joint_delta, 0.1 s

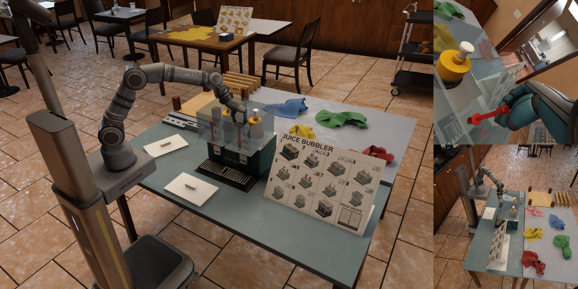R joints 38 26 -2 82 -33 47 50, 427 -393 303, -10 -3 -99, 26 -97 0, 11, tips 12 26 104, 18 50 105, 4 48 105. Torso joints 574. Base. Camera -553 -1081 1005, 64 54 -55, 61 -79 -7

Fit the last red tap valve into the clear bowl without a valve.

R499502498506497492505489t501511497i499493497m500496498 B500500500
